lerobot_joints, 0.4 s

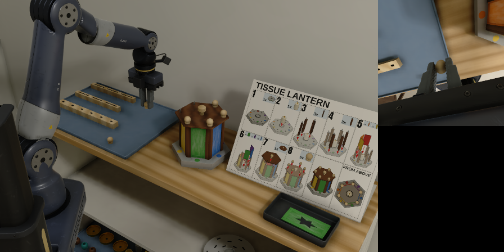R joints 40 29 84 0 67 -4, 403 -287 147, 1 0 -100, -60 -80 0, 19. Torso joints 422. Base. Camera -862 -384 842, 85 -3 -53, -3 -100 1
{"j1.pos": 40.1, "j2.pos": 28.8, "j3.pos": 84.4, "j4.pos": 0.3, "j5.pos": 66.6, "j6.pos": -3.6, "grip.pos": 17, "t1.pos": 421.9, "forward.pos": 0.0, "left.pos": 0.0, "turn_left.pos": 0.0}

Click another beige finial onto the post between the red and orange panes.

{"j1.pos": 48.0, "j2.pos": 33.2, "j3.pos": 67.8, "j4.pos": 0.1, "j5.pos": 78.7, "j6.pos": -11.4, "grip.pos": 0, "t1.pos": 421.8, "forward.pos": 0.0, "left.pos": 0.0, "turn_left.pos": 0.0}
